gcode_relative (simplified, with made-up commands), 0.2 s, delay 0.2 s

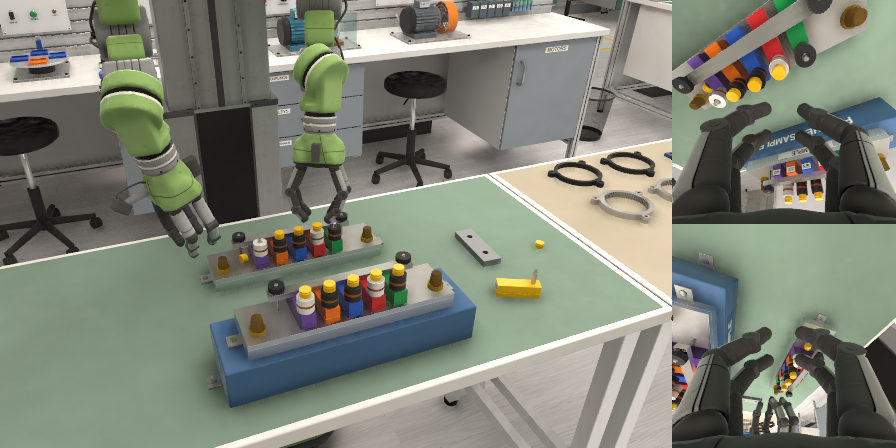R 445 -157 168, -9 23 -97, -94 -35 0, 26, tips 18 -21 147, 18 21 146, -18 21 147, -18 -21 147. L 400 73 144, 22 -12 -97, 47 88 0, 28, tips 18 22 146, 18 -22 146, -18 -22 147, -18 22 146. Base. Camera 1269 -233 680, -79 31 -52, 37 93 0

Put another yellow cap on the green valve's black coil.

T2 G91 G1 X29.1 Y39.8 Z-5.6 A0.1 B0.2 C2.0 S28.3
